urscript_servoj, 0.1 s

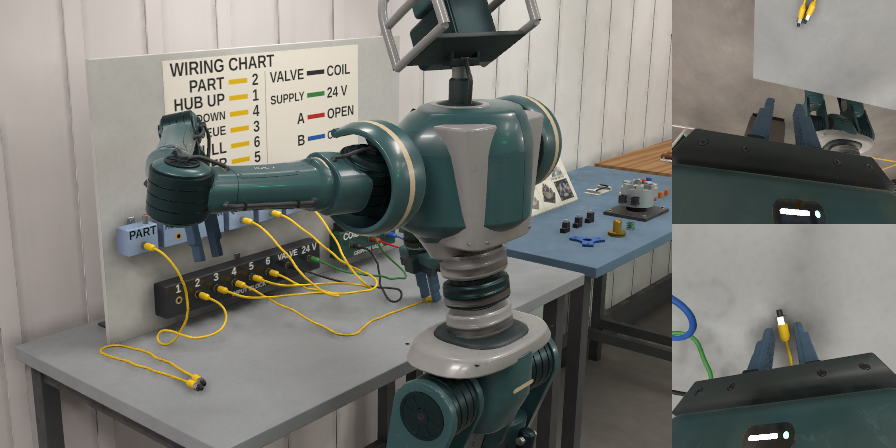R joints 74 63 -113 118 -120 77 -14, 324 -324 20, -5 -25 -97, -98 20 0, 28. L joints 114 80 -103 123 -70 107 -135, 296 343 278, -26 0 -97, 0 -100 0, 28. Torso joints 493. Base. Camera -870 1281 723, 66 -71 -26, -73 -68 -1
servoj([1.2984, 1.0958, -1.9672, 2.0553, -2.0894, 1.3383, -0.2464]) # right
rq_move(191) # right
servoj([1.9825, 1.4004, -1.8025, 2.1423, -1.2282, 1.8692, -2.3564]) # left
rq_move(191) # left
set_torso([0.493])
set_base([0.000, 0.000, 0.0000])

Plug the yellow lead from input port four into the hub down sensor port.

servoj([1.2827, 1.0838, -1.9701, 2.0381, -2.1017, 1.3227, -0.2424]) # right
servoj([1.9820, 1.3992, -1.8027, 2.1412, -1.2279, 1.8685, -2.3565]) # left
set_base([0.000, 0.000, 0.0001])
